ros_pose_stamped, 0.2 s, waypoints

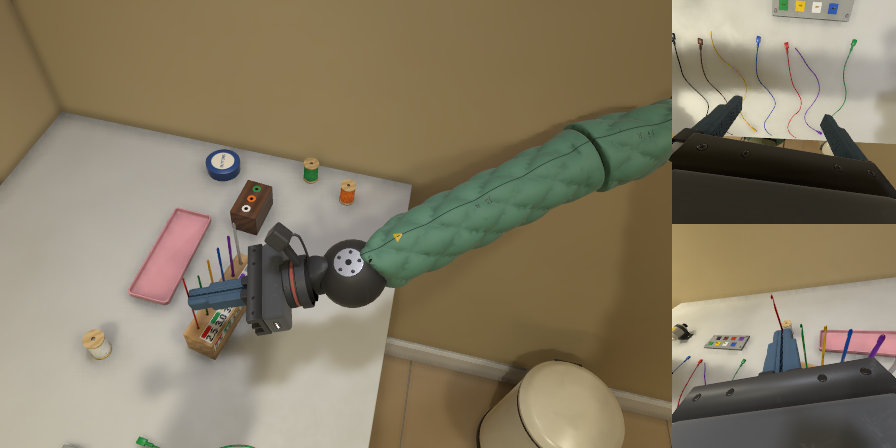R 788 -341 140, 87 43 -25, 45 -89 0, 1. L 680 -41 184, 0 0 -100, 0 -100 0, 110. Camera 539 -90 753, 17 -58 -80, -93 -37 7
right_pose: {position: {x: 0.7881, y: -0.3413, z: 0.1400}, orientation: {x: -0.770, y: -0.183, z: -0.595, w: 0.139}}
right_gripper: {position: 0.0011}
left_pose: {position: {x: 0.6798, y: -0.0407, z: 0.1836}, orientation: {x: -1.000, y: 0.000, z: 0.001, w: 0.001}}
left_gripper: {position: 0.1100}

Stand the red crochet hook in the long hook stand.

right_pose: {position: {x: 0.7885, y: -0.3412, z: 0.1310}, orientation: {x: -0.770, y: -0.183, z: -0.595, w: 0.140}}
right_gripper: {position: 0.0000}
left_pose: {position: {x: 0.6796, y: -0.0404, z: 0.1838}, orientation: {x: -1.000, y: 0.000, z: 0.001, w: 0.001}}
